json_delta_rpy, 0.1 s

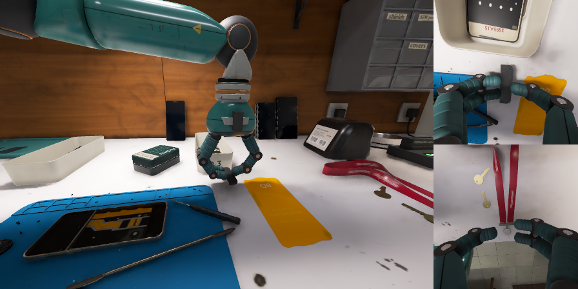R 382 -358 863, 0 -3 -100, 12 -99 3, 24, tips 0 -21 129, 12 20 131, -12 20 131. L 478 -4 769, 0 2 -100, 26 -97 -2, 13, tips 0 16 129, 12 -14 130, -12 -14 131. Base. Head 3 17. Camera 185 5 927, 95 5 -30, 5 -100 0

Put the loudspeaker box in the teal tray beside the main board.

{"left": {"position": {"x": -2.2, "y": 4.0, "z": 11.6}, "grip": 0.07}}
